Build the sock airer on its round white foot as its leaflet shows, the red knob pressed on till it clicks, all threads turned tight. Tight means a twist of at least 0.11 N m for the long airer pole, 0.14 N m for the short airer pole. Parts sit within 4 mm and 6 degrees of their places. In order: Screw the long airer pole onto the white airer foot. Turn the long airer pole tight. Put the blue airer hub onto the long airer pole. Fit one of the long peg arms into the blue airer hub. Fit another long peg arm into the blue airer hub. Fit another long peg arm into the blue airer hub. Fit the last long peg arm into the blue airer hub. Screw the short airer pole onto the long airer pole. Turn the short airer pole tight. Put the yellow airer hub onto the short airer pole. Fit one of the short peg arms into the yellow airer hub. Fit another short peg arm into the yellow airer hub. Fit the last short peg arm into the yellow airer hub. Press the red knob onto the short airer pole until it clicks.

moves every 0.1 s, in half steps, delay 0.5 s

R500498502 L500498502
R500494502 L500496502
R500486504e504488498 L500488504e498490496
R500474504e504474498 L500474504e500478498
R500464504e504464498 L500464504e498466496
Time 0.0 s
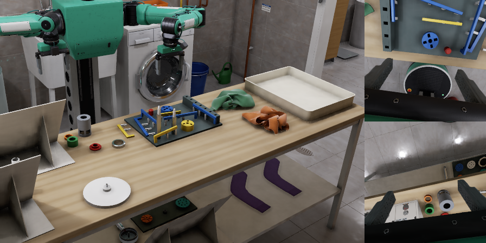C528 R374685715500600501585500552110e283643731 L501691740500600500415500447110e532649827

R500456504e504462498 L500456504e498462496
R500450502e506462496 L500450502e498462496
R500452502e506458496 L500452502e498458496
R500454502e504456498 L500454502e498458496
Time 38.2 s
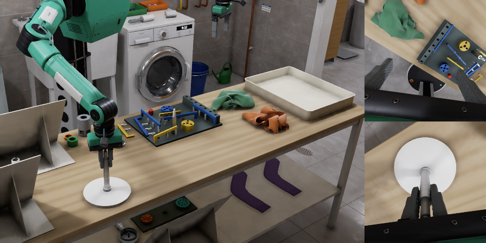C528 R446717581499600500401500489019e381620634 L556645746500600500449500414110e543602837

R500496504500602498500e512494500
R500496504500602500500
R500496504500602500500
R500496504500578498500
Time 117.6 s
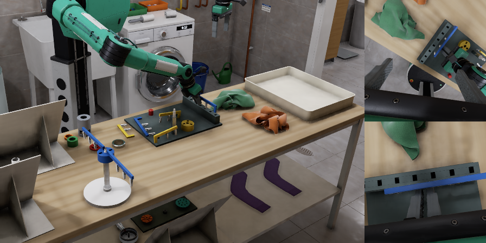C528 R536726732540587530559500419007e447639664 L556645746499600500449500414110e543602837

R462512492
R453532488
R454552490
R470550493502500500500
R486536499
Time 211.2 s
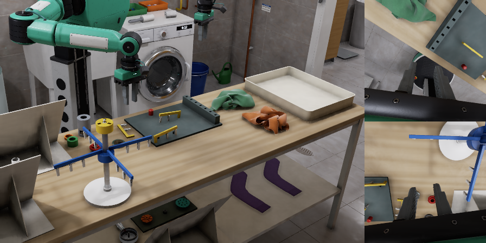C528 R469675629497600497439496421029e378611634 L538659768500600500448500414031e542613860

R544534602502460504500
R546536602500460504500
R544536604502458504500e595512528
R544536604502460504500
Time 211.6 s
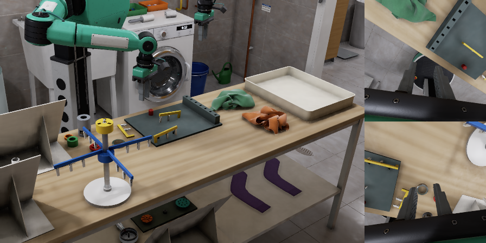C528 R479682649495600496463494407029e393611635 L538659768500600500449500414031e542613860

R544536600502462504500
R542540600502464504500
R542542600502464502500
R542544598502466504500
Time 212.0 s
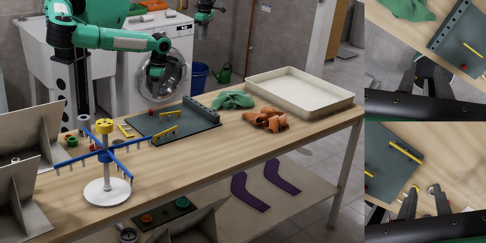C528 R489690672493600495494494400029e412615639 L538659768500600500449500414031e542613860

R542544598502468504500
R542550596502470502500
R538554593502472502500e573536573
R531552577500478502500
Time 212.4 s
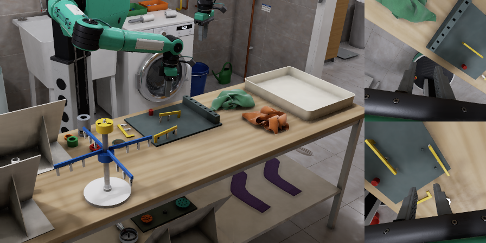C528 R501701697491599494527497404029e432620649 L538659768500600500449500414031e542613860

R522548557500484500500
R511540534502488500500
R503530514502492500500
R498516504
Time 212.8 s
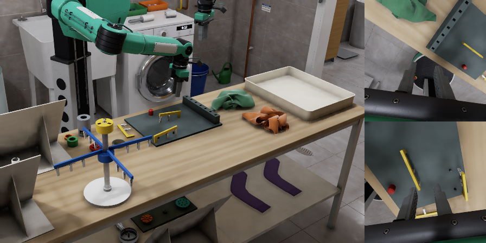C528 R509710716489599493546499411029e450628664 L539659768500600500449500414031e542612860

R496504502
hold
hold
hold
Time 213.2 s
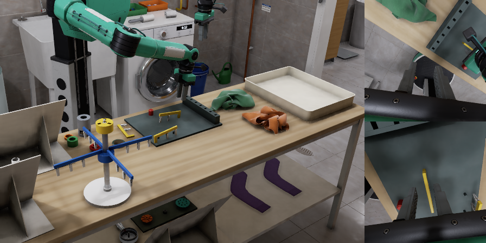C528 R514721727488599493557500418029e456634672 L539659768500600500449499414031e542612860

hold
R498498496
R496500494
hold
hold
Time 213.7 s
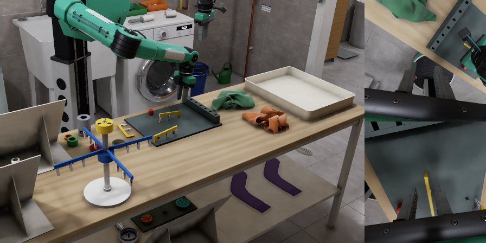C528 R514722728489599493557500418029e456635672 L539659768500600500449499414031e542612860

R496512498
R494530496
R492542496
R492548496502500500500
R494544496
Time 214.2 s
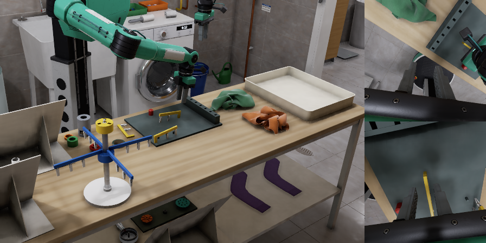C528 R514722727489599493557500418029e456635672 L539659768500600500449499414031e542612860

R494534496
R494520498
R496510498
hold
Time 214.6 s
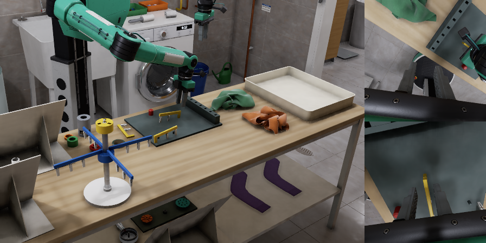C528 R513730727489599493557501418029e455640673 L539659768500600500449499414031e542612860

hold
R498498500500500498471
hold
hold
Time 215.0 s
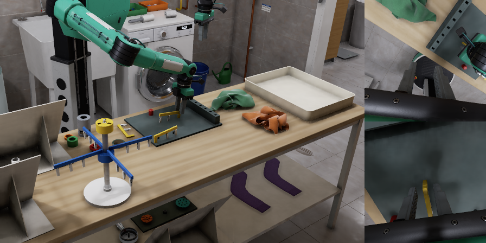C528 R512737726489599494557501418029e454643674 L539659768500600500449499414031e542612860

hold
hold
R496492500
R496484500
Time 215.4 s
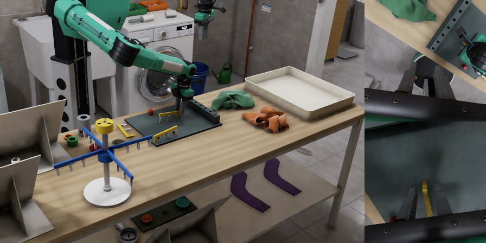C528 R512737726489599494557501418014e454643674 L539659768500600500448499414031e542612860

R498470500
R498458500
R498450498
R496448498
R496456500
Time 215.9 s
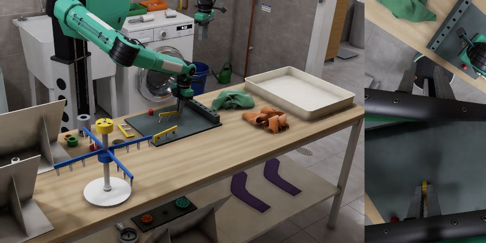C528 R512736726490599494557501418007e454642673 L539659768500600500449499414031e542612860

R498470500
R498484500
hold
hold
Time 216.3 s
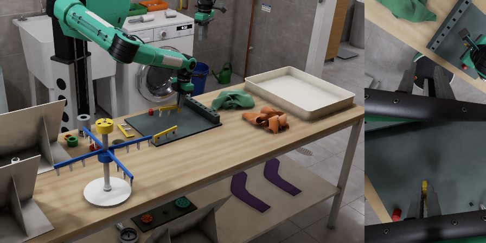C528 R512725726490599494557501418007e454636671 L539659768500600500448499414031e542612860

hold
R494480492500506500500
R487460480500510500500
R478448459498516498500
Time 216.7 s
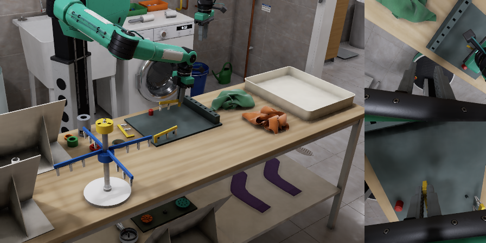C528 R512722726489599494557501418007e454634670 L539659768500600500449499414031e542612860

R470442441498520498500
R463438423500526498500e446456440
R456438412498534496500
R454440408498538496500
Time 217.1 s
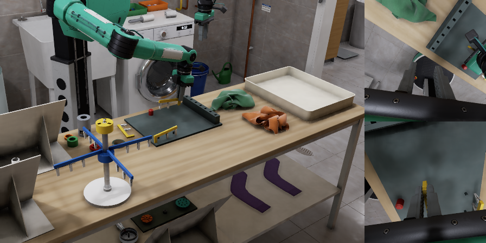C528 R511716723489599494553500415007e452632668 L539659768500600500448499414031e542612860

R454444406498540496500
R454448406498542498500
R454448404498544496500
R452450404498544496500
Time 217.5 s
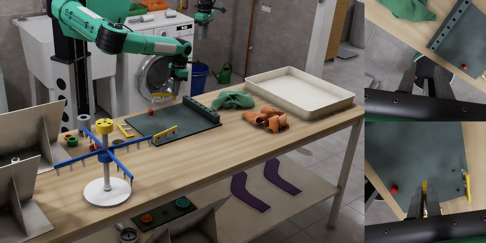C528 R503703706491599495532498405007e440623654 L538659768500600500448499414031e542613860

R452450404498546496500
R454452404498548496500e421476475
R454454404498548496500e419474479
R452456404500550496500
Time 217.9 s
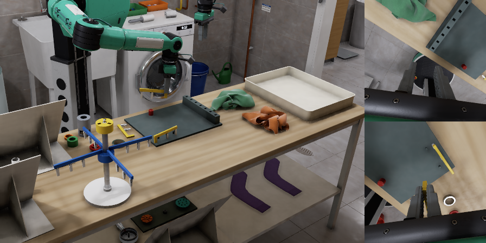C528 R493691684493600496499496400007e420616642 L538659768500600500449499414031e542613860

R452456402500550498500
R452454402498548498500
R454456404498548496500
R454458404500548496500
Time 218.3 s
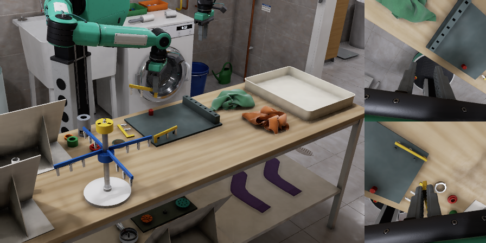C528 R484682665495600497467495406007e400611636 L538659768500600500448500414031e542613860

R452458402500548498500e448492500
R452460402500546498500e458488502
R452462402500542498500
R452464402500540498500
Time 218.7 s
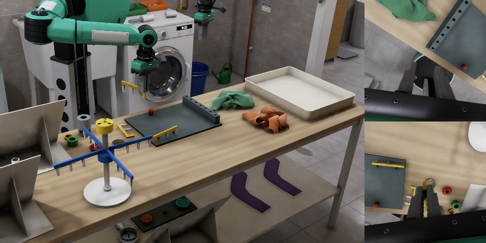C528 R472671640497600499431497428007e383609634 L538659768500600500448500414031e542613860

R452466402500540498500
R452470400498538498500
R454476404498532498500
R459486416500526500500
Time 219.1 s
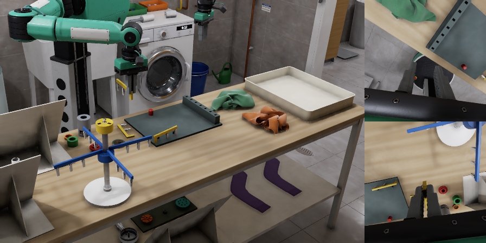C528 R461663617498600500410499456007e371608635 L538659768500600500448500414031e542613860

R465498431500520500500e508496500
R478510457498512500500e508496500
R489516478498508500500
R496512494
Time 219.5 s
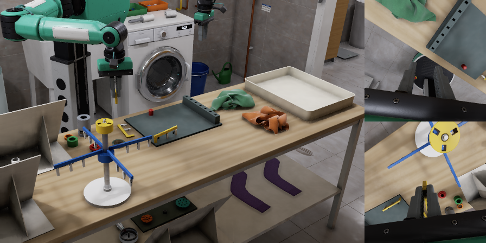C528 R451658595500600501402500482007e366608635 L538659768500600500449500414031e542613860

hold
hold
hold
hold
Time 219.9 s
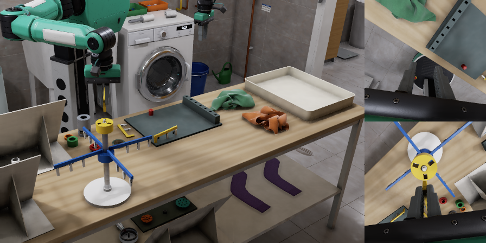C528 R446661586500600501400500491007e367607635 L538659768500600500449500414031e542613860

hold
R500496506
R500496508
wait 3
R500500504
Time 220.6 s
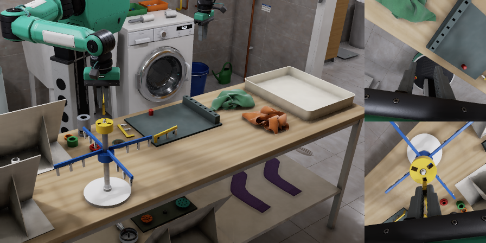C528 R446661586500600501400500491007e367608635 L538659768500600500448500414031e542613860

R500504504
R500508504
R500508502
R500506502
R498506504
